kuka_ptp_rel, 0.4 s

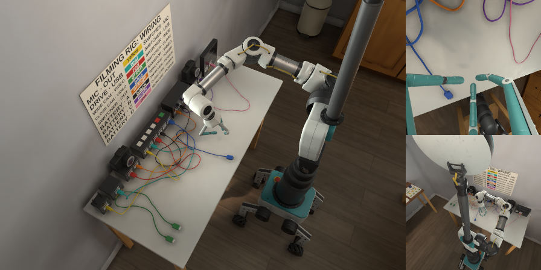R joints 110 1 -106 77 -66 99 21, 443 76 75, -25 -31 -92, -58 -72 39, 24, tips 0 -29 167, 12 6 199, -12 6 199. Torso joints 247. Base. Camera 146 858 1367, 25 -47 -85, -88 -47 0

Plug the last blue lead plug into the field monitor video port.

PTP_REL {A1 -2.42, A2 -4.38, A3 0.78, A4 -1.22, A5 5.16, A6 -8.27, A7 27.34}
GRIP(24.3)
